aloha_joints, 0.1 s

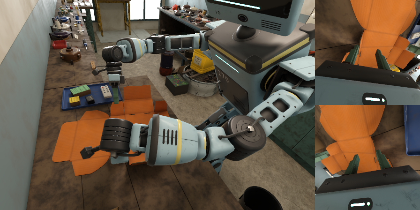R joints 112 19 -74 59 97 -76 41, 663 -69 83, 5 48 -87, -7 -87 -49, 51. L joints 113 25 -73 44 103 -87 14, 680 201 83, -3 -48 -88, -7 -87 48, 50. Torso joints 353. Base. Camera 688 560 574, -27 -72 -64, -95 29 7
[1.970, 0.436, -1.268, 0.773, 1.796, -1.518, 0.238, 0.46, 1.948, 0.333, -1.299, 1.024, 1.698, -1.327, 0.718, 0.46, 0.353, 0.000, 0.000, 0.000]

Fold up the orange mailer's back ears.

[1.989, 0.412, -1.310, 0.787, 1.812, -1.505, 0.268, 0.45, 1.971, 0.281, -1.330, 0.977, 1.713, -1.326, 0.719, 0.46, 0.353, 0.000, 0.000, 0.000]
